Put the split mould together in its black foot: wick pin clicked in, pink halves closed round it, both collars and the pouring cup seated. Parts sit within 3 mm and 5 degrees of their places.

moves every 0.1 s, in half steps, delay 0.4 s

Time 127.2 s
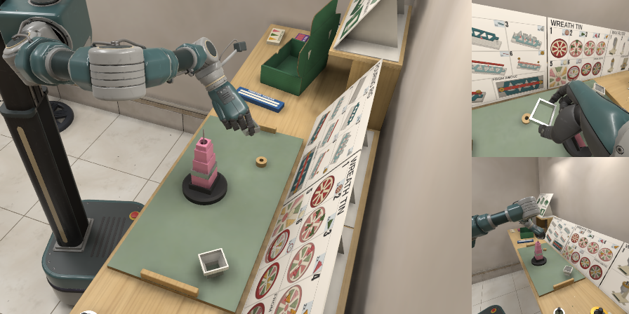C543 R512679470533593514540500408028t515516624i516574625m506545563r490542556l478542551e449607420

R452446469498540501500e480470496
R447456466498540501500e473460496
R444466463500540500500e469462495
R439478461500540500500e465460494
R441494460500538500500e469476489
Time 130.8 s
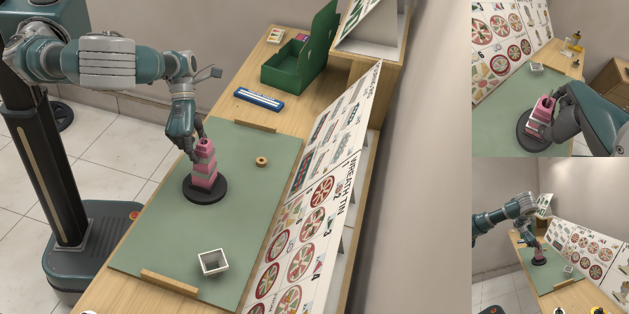C543 R483686450536592486468498405031t516514624i516577626m506545563r490543556l478542551e446602419

Rt500488500i499514500m500499507r500499507l501499504
Rt500492500m500500505l501498504
Rm500501504r500500504l501500504
Rr500500502
Rr500500502l500500502
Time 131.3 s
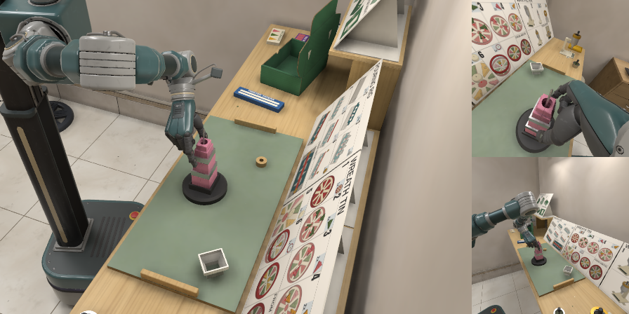C543 R483686450535592486468498405048t515504624i516590626m506543569r490541560l478540554e446602419

R497496503l500500501
R489478504l500500501
R477460505500502500500
R452452501500508500500
R431458493500516500500
R419478475501526502500
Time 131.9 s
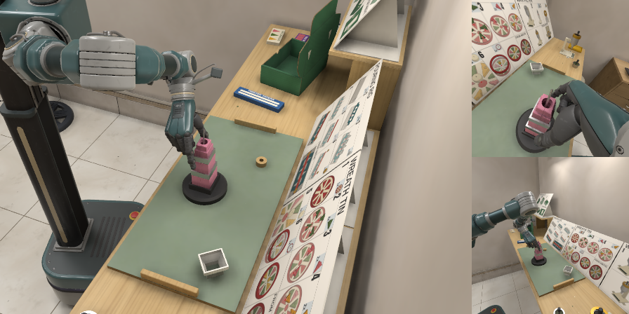C543 R483686450535592486468498405058t515497624i515596626m506544574r490540566l479539559e446602419

R425498455501532502500
R456516428501536502500
R492526408501536502500e443532438
R516530398501534502500e445536446
R522530397501532502500e450536455
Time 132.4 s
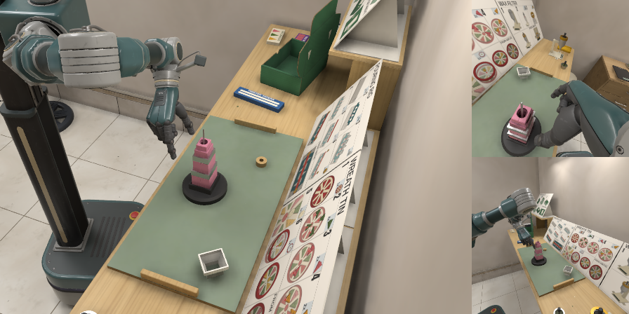C543 R471677448534593483459499409058t515497624i515596626m506544574r490540566l479539560e440599414

R524528398501530502500e456534461
R526528397500530500500e464542467
R529532400500532500500e478546476
R537534404500532500500e493546485
R552538414502532499500e519540500
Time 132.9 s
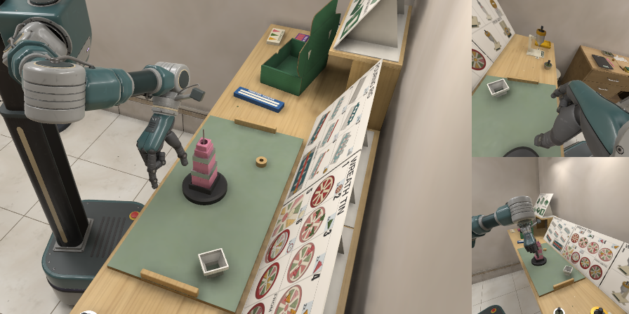C543 R467683425526594476433499425058t515497624i515596626m506544574r490540566l479539560e426607401

R564542425502534499500
R573546439500532500500
R577544452500528500500
R566536469502522499500
R547526483501516497500
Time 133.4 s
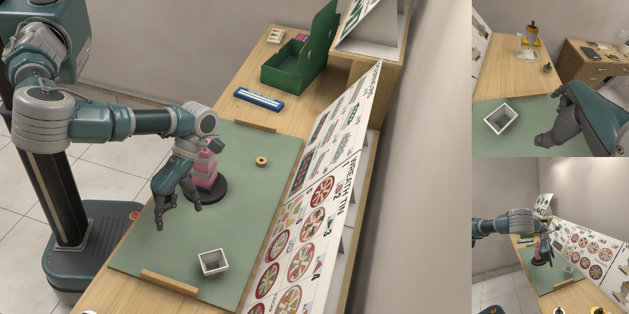C543 R475692400517594471415499447058t515497624i515596626m506544574r490540566l479539560e423617396

R523512495499508498500
R506502500
hold
R499498503
R499500503t500503500i500499499
